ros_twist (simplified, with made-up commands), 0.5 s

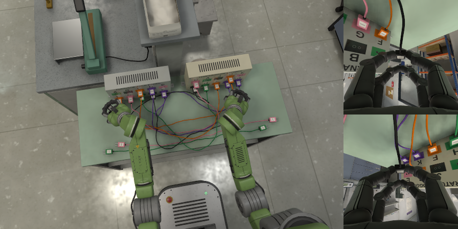R 579 -262 987, 58 -44 -68, 61 80 0, 17, tips 18 -17 146, 18 15 146, -18 4 147, -18 -5 147. L 618 303 987, 57 46 -68, -62 78 0, 18, tips 19 16 146, 18 -17 146, -18 -5 145, -18 5 146. Base. Camera 280 91 2014, 25 -4 -97, -17 -99 0

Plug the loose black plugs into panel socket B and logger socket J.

right_twist: {linear: {x: 0.070, y: 0.085, z: 0.000}, angular: {x: -0.01, y: -0.01, z: 0.65}}
right_gripper: {position: 0.002}
right_thumb: {thumb_x: 0.000, thumb_y: 0.000, thumb_z: 0.000}
right_index: {index_x: 0.000, index_y: 0.000, index_z: 0.000}
right_middle: {middle_x: 0.000, middle_y: 0.000, middle_z: 0.000}
right_ring: {ring_x: 0.000, ring_y: 0.000, ring_z: 0.000}
left_twist: {linear: {x: 0.012, y: -0.113, z: 0.000}, angular: {x: 0.00, y: 0.00, z: -0.69}}
left_gripper: {position: 0.003}
left_thumb: {thumb_x: 0.000, thumb_y: 0.004, thumb_z: 0.002}
left_index: {index_x: 0.000, index_y: -0.006, index_z: 0.003}
left_middle: {middle_x: 0.000, middle_y: -0.005, middle_z: 0.003}
left_ring: {ring_x: 0.000, ring_y: 0.006, ring_z: 0.004}
cmd_vel: {linear: {x: 0.000, y: 0.000}, angular: {z: 0.000}}
